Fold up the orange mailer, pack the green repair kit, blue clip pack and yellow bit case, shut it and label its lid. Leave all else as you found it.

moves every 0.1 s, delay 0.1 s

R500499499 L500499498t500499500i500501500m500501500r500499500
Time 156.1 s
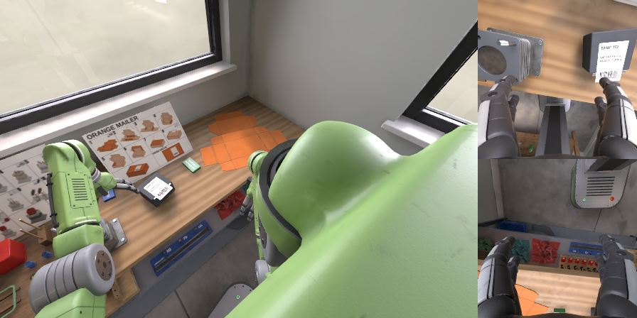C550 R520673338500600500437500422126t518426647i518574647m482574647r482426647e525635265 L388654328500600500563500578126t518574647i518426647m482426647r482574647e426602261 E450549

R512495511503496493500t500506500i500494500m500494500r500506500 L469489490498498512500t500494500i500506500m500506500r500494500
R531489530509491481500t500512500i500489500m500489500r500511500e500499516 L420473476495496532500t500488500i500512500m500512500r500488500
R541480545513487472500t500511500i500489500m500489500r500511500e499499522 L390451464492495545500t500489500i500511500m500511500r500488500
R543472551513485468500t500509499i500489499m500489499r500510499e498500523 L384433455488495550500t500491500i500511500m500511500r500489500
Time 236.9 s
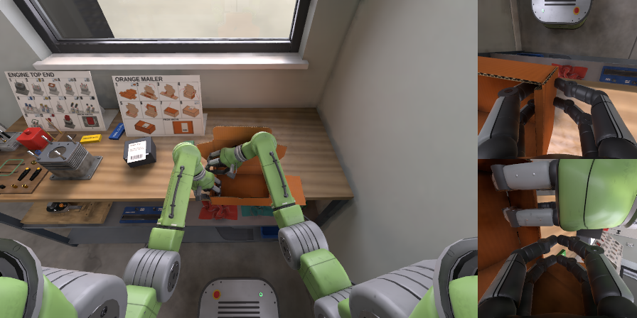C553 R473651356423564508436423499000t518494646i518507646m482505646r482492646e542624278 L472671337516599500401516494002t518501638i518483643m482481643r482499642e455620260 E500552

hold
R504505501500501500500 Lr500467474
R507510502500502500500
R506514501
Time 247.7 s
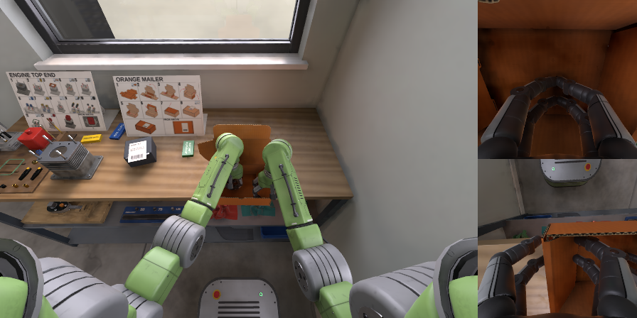C552 R530669338500600500400500501045t518471646i518532646m482532646r482479646e547618264 L494674352501600502400501501000t519503645i518494645m482495645r482504645e467618279 E500552

R504504501t500505500i500492499m500491499r500506499
R504502501t500505500i500492499m500491499r500506499
R505502501t500506499i500490498m500490498r500508498
Rt500506499i500489498m500489498r500509498e500504502
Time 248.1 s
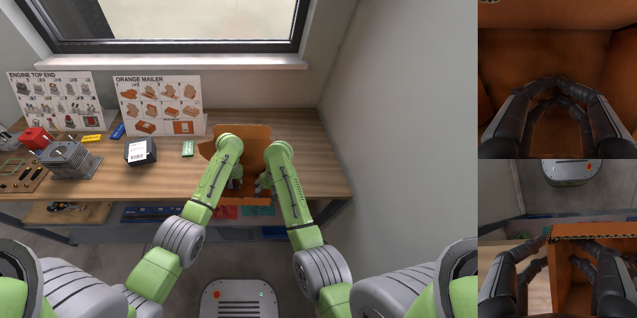C552 R531670338500600501400500500033t518477646i518526646m482526646r482484645e548619264 L494674352501600502400501501000t519503645i518494645m482495645r482504645e467618279 E500552

R504501501499500501500t500507498i500488497m500488497r500510498
R505501501500500503500i500487496m500487496r500510497
R505501501500500505500t500504499i500486496m500486496r500511496
R505500501500500506500t500503499i500485495m500484495r500511495
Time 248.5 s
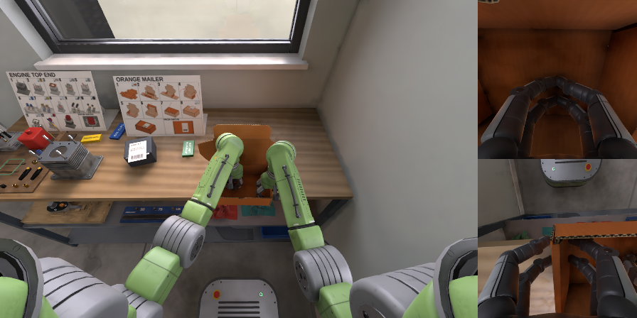C552 R533670338498600500400498501023t518485644i518524646m482524646r482488645e549620264 L494675352501600502400501501000t519503645i518494645m482495645r482504645e467618279 E500552

R505500502500499506500t500503499i500483495m500483494r500512495
R504500502500499507500t500503499i500482494m500481494r500513495
R503500501500500505500t500503498i500481493m500480493r500514494 L499509496
Rt500504498i500480492m500480492r500516493 L499497496
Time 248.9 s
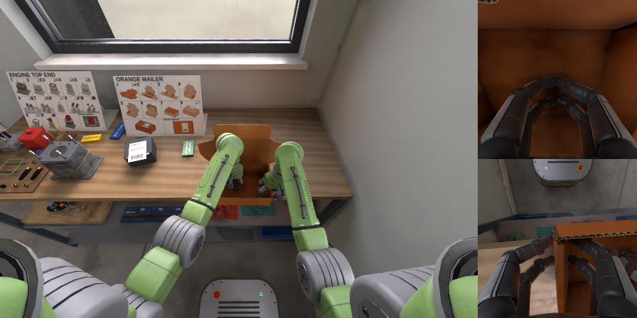C552 R533670338488599500401488500019t518488643i518523646m482523646r482489644e550620263 L494674352501600502400501501000t519503644i518494645m482495645r482504645e467618279 E500552

Rt500505498i500480493m500479492r500516493 L499477497501500498500
Rt500506498r500517492 L499454499505500494500t500469478
R499499497500500501500t500507498r500518492 L504447500506500490500
Rt500508497i500482492m500480491r500519491 L511452501505501486500
